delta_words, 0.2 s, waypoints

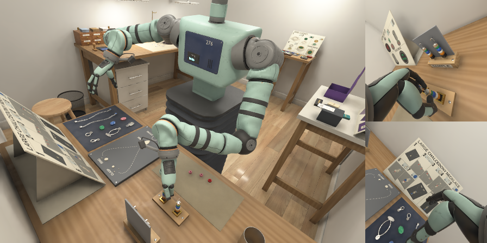R -283 364 702, 0 100 0, -69 0 -72, 81, tips 13 -10 103, 18 89 104, 3 90 105. L 1 527 356, -1 100 1, -26 -1 96, 11, tips 15 -23 91, 14 -56 92, 6 -37 62. Base. Camera 582, 6 57 82, 99 -10 0

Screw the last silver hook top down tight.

R right 1 tipaway 0t500500500 L away 1 ccw 1 close 2t500498500i500503500m500500499 B500499500
